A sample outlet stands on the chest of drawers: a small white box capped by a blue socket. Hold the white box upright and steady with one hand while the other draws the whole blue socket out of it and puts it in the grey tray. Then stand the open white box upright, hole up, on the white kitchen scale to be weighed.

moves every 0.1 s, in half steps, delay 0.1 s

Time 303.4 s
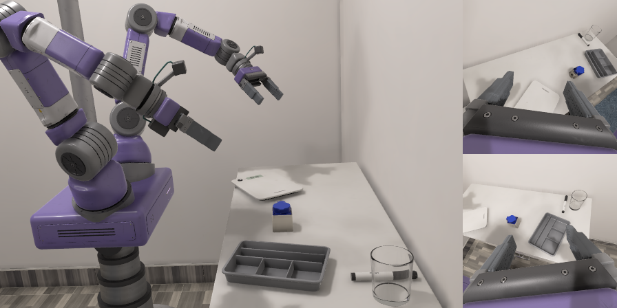C516 R482557489573565522531497405094e378493509 L525561627556564447434497425094e425493643

hold
R506506508498496501500 L500506491500502500500
R515516520496490505495 L501516479497508499500
R527528535493480508500 L500530457496516497500
R540536551489472510493 L501546436496522497496
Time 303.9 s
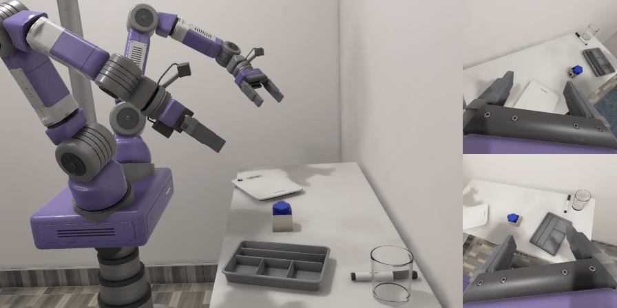C516 R484559491570567524536495407094e380492508 L525563624554563444431496428094e427494644

R545540562488466511500 L502554425496526497500
R547540566488466511500 L500556421494528496495
R547540566488466511500 L499556420494530496500
R548538563488466511495 L498554422494530496500
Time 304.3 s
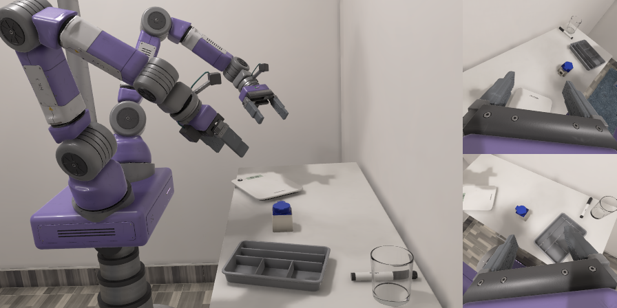C516 R494568505557575533558492419087e393491501 L525575608543560432418496443089e437497644

R548538563488466511500 L500554421494528496500
R545538562488466511500 L500556421494528496500
R545538562488466511500 L498556422494528496500
R546540559486466512495 L498556422494528496497
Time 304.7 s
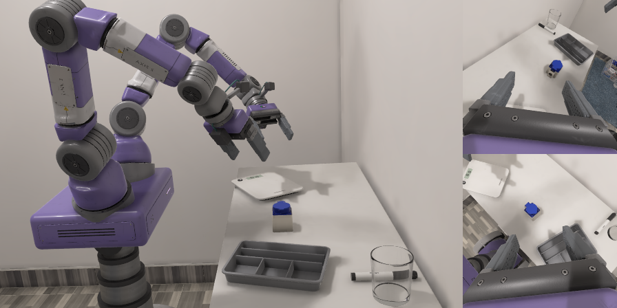C516 R506577520538584539580491441082e417493496 L525589588527555421406496465089e455506644

R544544559486466512500 L497556425494528496500
R544546559488466511500 L496558426494528496495
R540550556488466511500 L496560428495528496500
R536554553488466511495 L497560429495528496500
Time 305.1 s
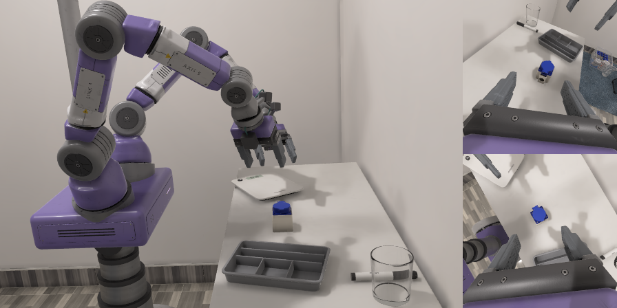C516 R515587532521590537593494464077e438499498 L524601572511551414401498486084e470517640

R535560550488468511500 L495560433495528498500
R530562545487468509500 L493558438495526498500
R522554534490474507500 L495548451496520497500
R514538522494482505500 L497532468498514496497
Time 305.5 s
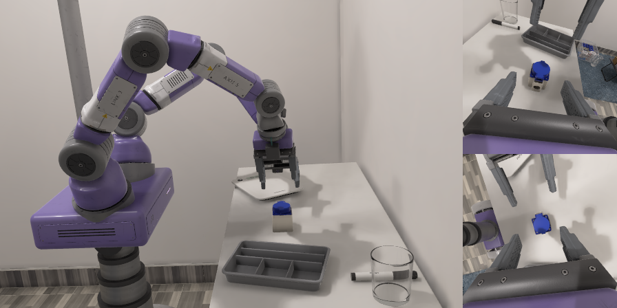C516 R521599541507594533599498485072e452506502 L523612560496548412400499504084e479528635

R505520511496490502500 L498516483499508498497
R500508504498496501497 L499504494500502500497
R498502501500500500497
R500500500500500500497
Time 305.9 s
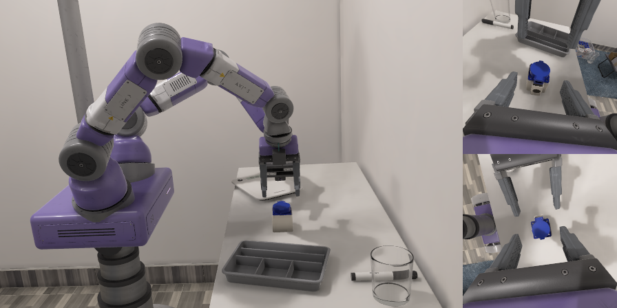C516 R522603544503595531600500492072e458510505 L523615556492547412400500509081e483533632

R500498500500500500497
R500500500500500500497
R500500500
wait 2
R500504500 L499512489
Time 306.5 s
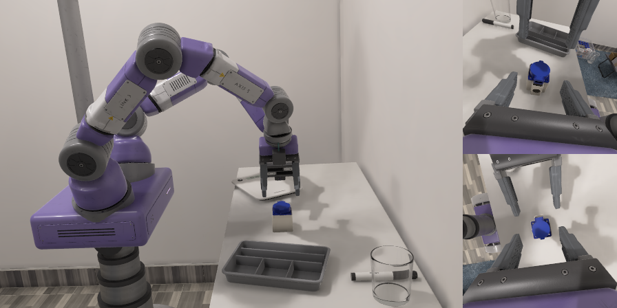C516 R522603543503595531600500491069e458510505 L523615557492547412400500509081e483533632

R500510500 L499526476
R501520502 L499538462
R500528504 L497546454
R498534505 L495550451
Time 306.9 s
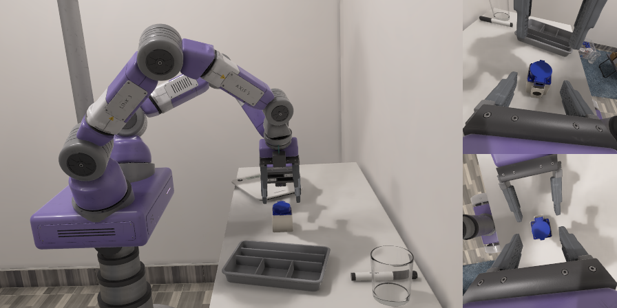C516 R522605544503595531600500491069e459511505 L523620552492547412400500509081e485537630

R498536505 L496546453499500498460
R501530506 L497536463499500498460
R503524505 L497524477500500500460
R500516504 L499510489500500500460
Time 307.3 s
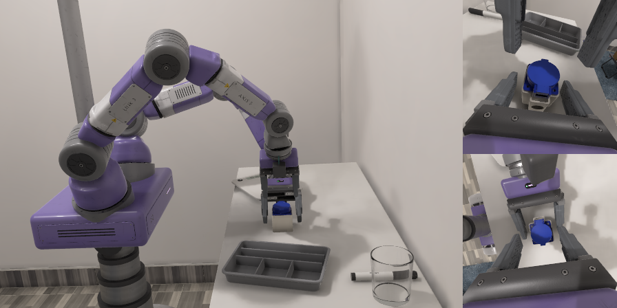C516 R522613545503595531600500491069e463514506 L522630542492547412400500509070e489546624

R500508500 L501502497500498500460
R500504500 L500502500500498500490
L500502500500500500490
R500500500 L500502500500500500490
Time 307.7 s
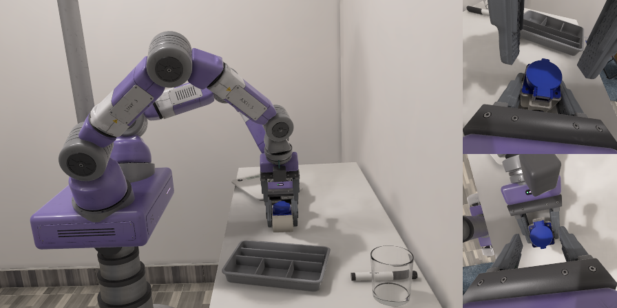C516 R522615545503595531600500491069e463515506 L522631541493547412400500508058e489547624

hold
hold
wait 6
R501516502
R503532505
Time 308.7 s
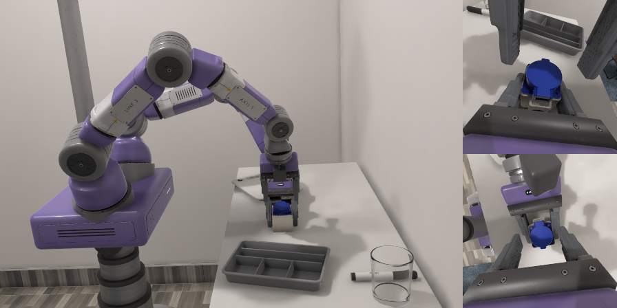C516 R522615545503595531600500491069e463515506 L522631541493547412400500508058e489547624

R501538506501498502500
R503532505
R501518502
R500506500
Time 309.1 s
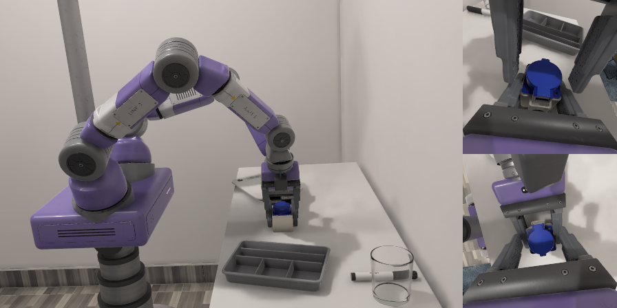C516 R522622547502595531600501492069e467519507 L522631541493547412400500508058e489547624

hold
R500500500500500500460
R500500500500500500460
R500500500500500500460
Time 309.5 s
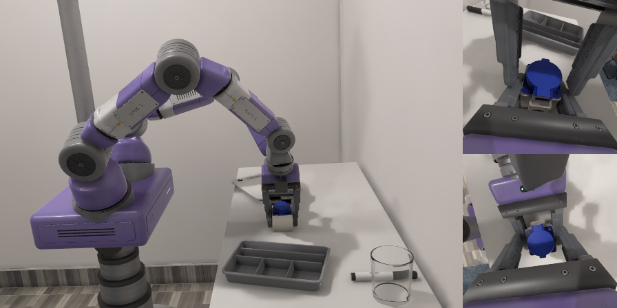C516 R522622547502595531600501492069e467519507 L522631541493547412400500508058e489547624

R500500500500500500460
R500500500500500500460
R500500500500500500490
R500498500500500500490
R500488500500500500490
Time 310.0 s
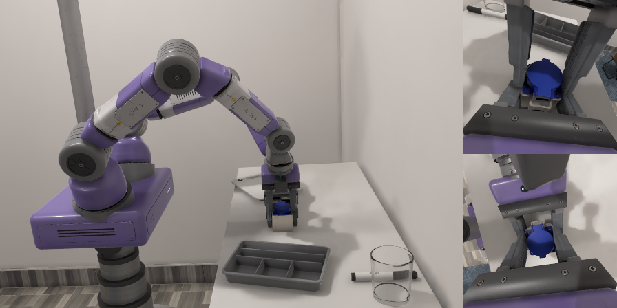C516 R522622547502595531600500492049e467519507 L522631541493547412400500508058e489547624

R501476502
R501460502
R501448497
R498456483500506500500
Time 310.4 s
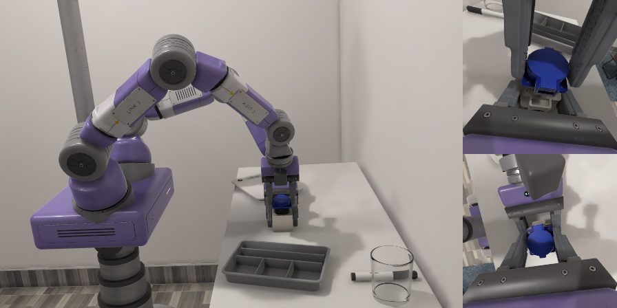C516 R522616547502595531600500492049e465517507 L522631541493547412400500508058e489547624

R496474466500514500500
R492488450500526500500
R491492439500534500500
R490496433500538500500
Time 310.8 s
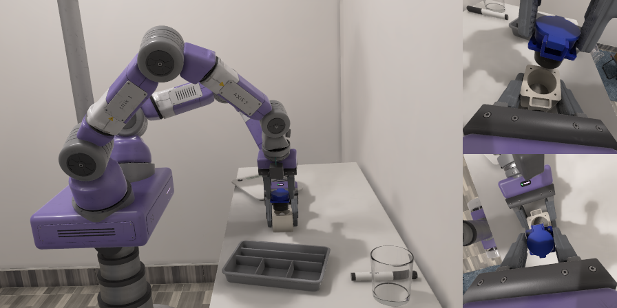C516 R521611539507595531598500478049e460512505 L522631541493547412400500508058e489547624

R492498432500538500500
R491500430498538501500e472488476
R491502430498540501500
R489504431500540500500
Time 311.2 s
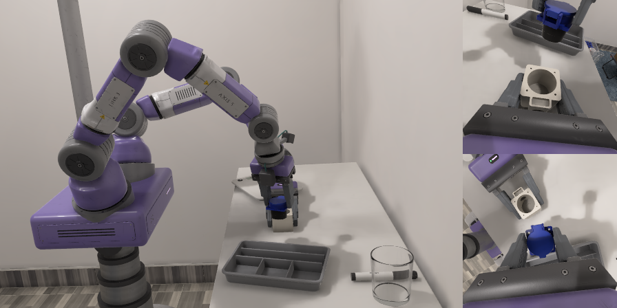C516 R519610524515595527587500451049e453508500 L522631541493547412400500508058e489547624

R489504431500540500500
R491504430500540500500
R490504429500538500500
R488506429500538500500
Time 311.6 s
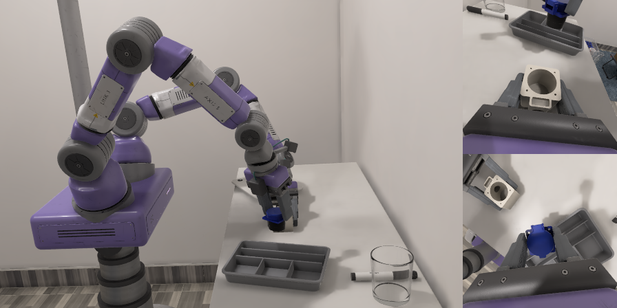C516 R517611509522595522569500428049e448506496 L522631541493547412400500508058e489547624

R489508431500540500500
R491508430500540500500
R489510431498538501500
R489514436498536501500
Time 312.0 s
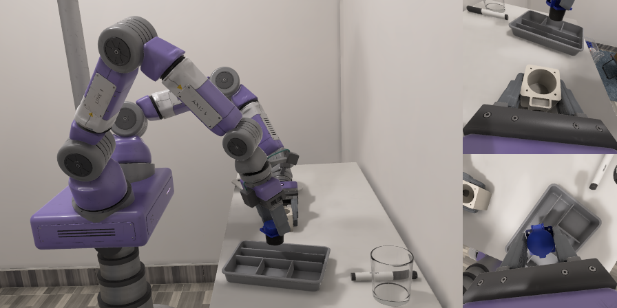C516 R515613493528595514545500411049e445505494 L522631541493547412400500508058e489547624

R492514446500534500500
R495514460500524500500
R497512477500514500500
R498508492500506500500
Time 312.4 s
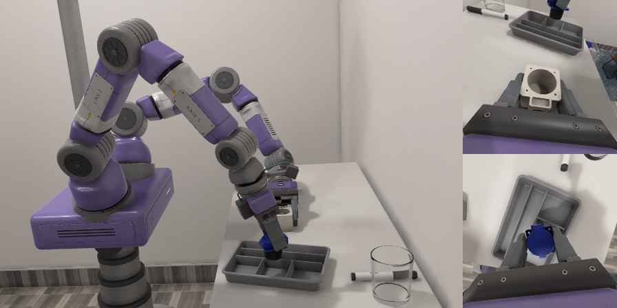C516 R513616483530595508525500403049e445506493 L522631541493547412400500508058e489547624

R499502498
hold
hold
R502516499
R502532499
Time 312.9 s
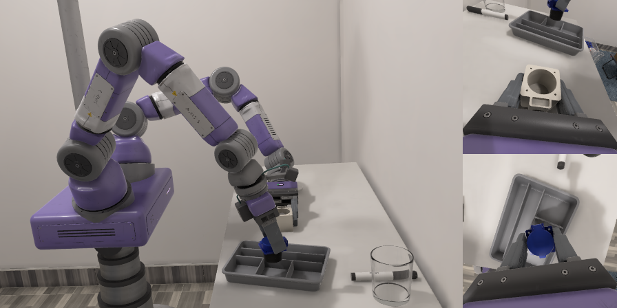C516 R513616482530595508524500403049e446506492 L522631541493547412400500508058e489547624

R502542499
R500540500
R499530498
R502518499500500500521
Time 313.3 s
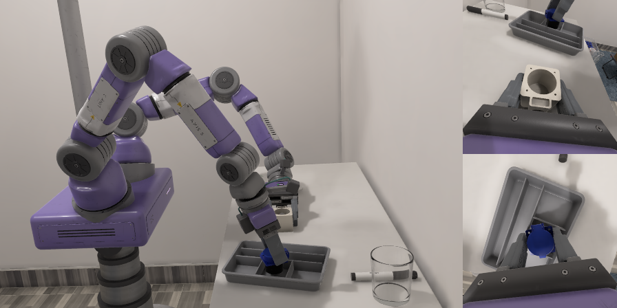C516 R513624482530595508524500403049e450510490 L522631541493547412400500508058e489547624

hold
R500502500
R500500500
hold
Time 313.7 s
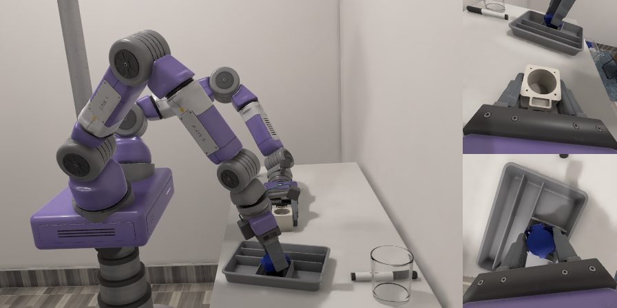C516 R513627482530595508524500403049e451512490 L522631541493547412400500508058e489547624

hold
R500498500 L499500503
R496486500 L500488509500498500500
R490470498 L501472524500492500500
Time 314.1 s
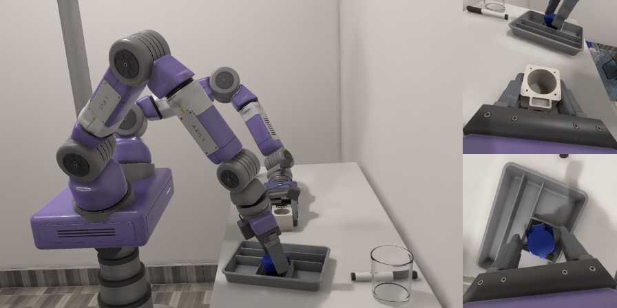C516 R513626482530595508524500403070e451512490 L522631541493547412400500508058e489547625

R476446497 L502462555500480500500
R461428493 L499464586500472500500
R446422492 L497472603500466500500
R436430490 L498480609500466500500
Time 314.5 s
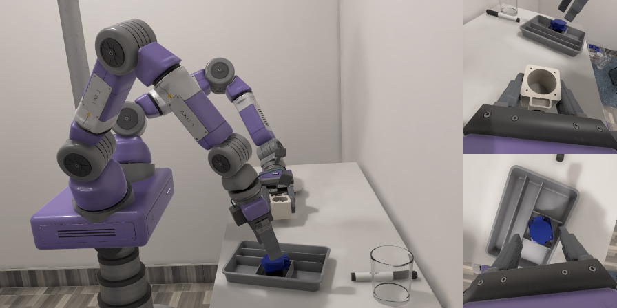C516 R508616481530595508523500403070e442504492 L522625552505547412400500495058e484539636

R434444489 L499486611500466500500
R439456491 L500490610500464500500
R456470493 L499494611500464500500
R473484496 L500496613500464500500
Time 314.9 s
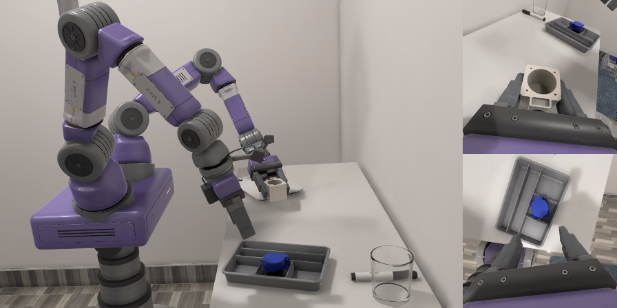C516 R494602479530595508524500403070e423495493 L522621579531547417406500465058e469532658

R487494497 L500500614498464501500
L501504612498464501500
L499508604499466498500
L500510592502470499500
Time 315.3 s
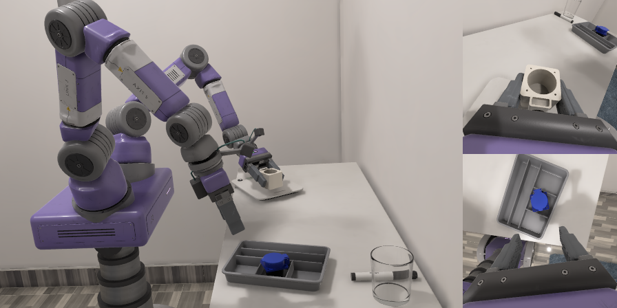C516 R491600479530595508524500403070e421495493 L522621601549547427417499444058e460530666

L500512565500478500500
L500514538500488500500
L499510516500494500500
hold
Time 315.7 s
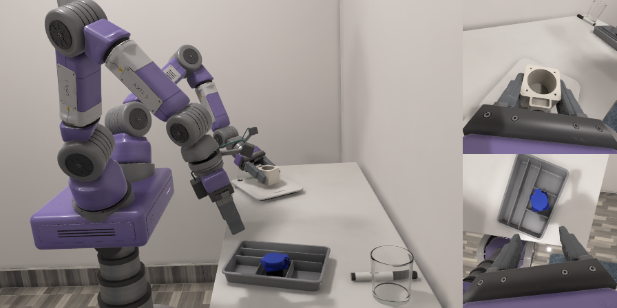C516 R491601479530595508524500403070e421495493 L521623616561547436428500431058e455530670

L500500500
hold
hold
L500506500
L500512500
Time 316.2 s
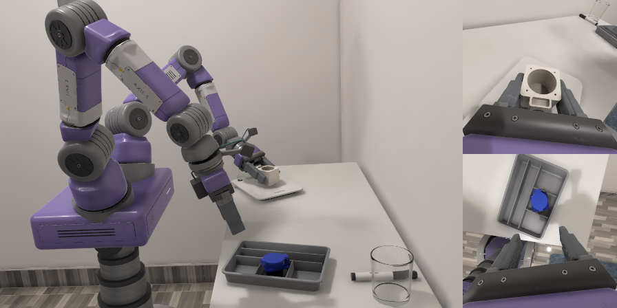C516 R491601479530595508524500403070e421495493 L521624616562547437428500430058e455530670

L500514500
L500510500500500500524
L500506500
hold
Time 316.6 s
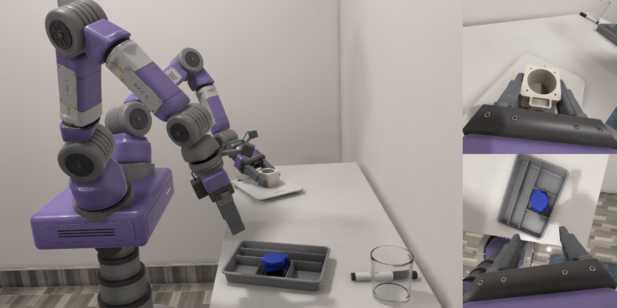C516 R491601479530595508524500403070e421495493 L521626616562547436428500430058e456532671

hold
hold
hold
L498498501
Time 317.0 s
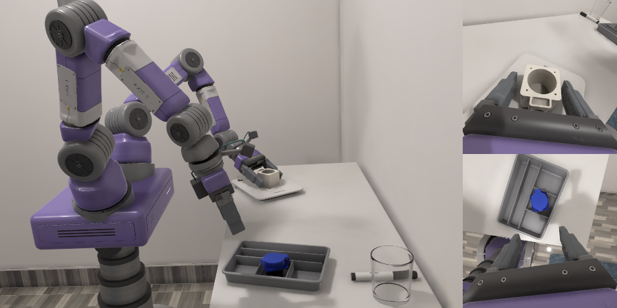C516 R491601479530595508524500403070e421495493 L521627616562547437428500430082e456533671

L488488511
L475476526
L458456544
L446440557
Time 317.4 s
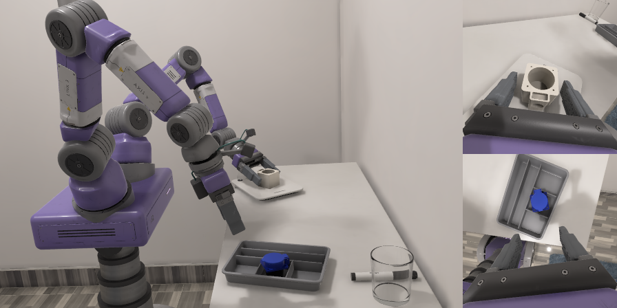C516 R491601479530595508524500403070e421495493 L518623620562547437428500430082e450526671

L444434558
L451436550
L466452534
L480470522
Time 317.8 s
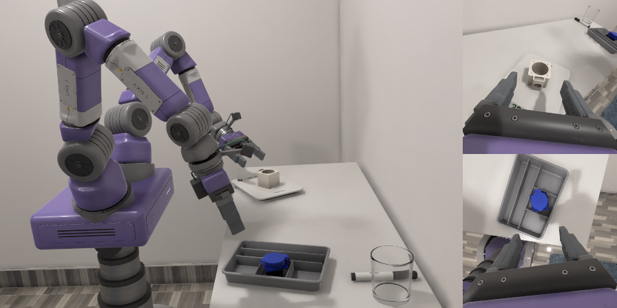C516 R491601479530595508524500403070e421495493 L507611631562547437428500430082e440515668

L491486509
hold
L500500500
hold
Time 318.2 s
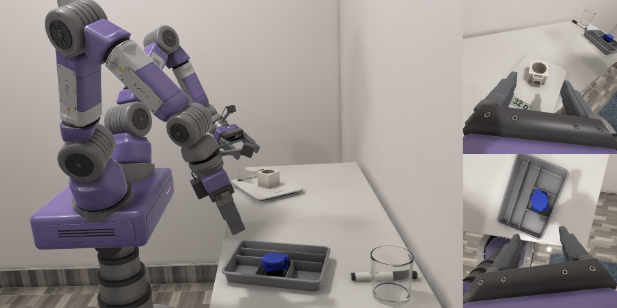C516 R491601479530595508524500403070e421495493 L505606633562547437428500430082e437511666

hold
hold
hold
hold
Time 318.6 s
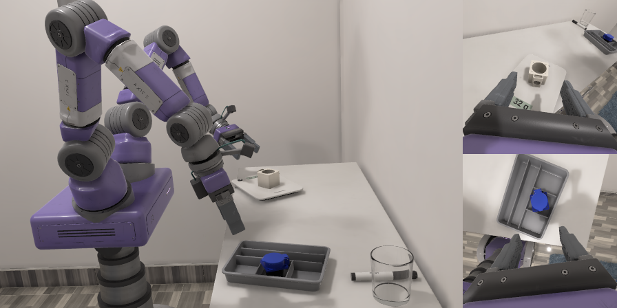C516 R491601479530595508524500403070e421495493 L505607634562547437428500430082e437511666

hold
hold
hold
hold
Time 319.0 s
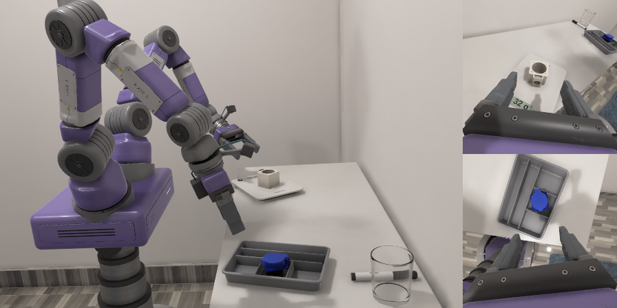C516 R491601479530595508524500403070e421495493 L505607634562547437428500430082e437511666

done
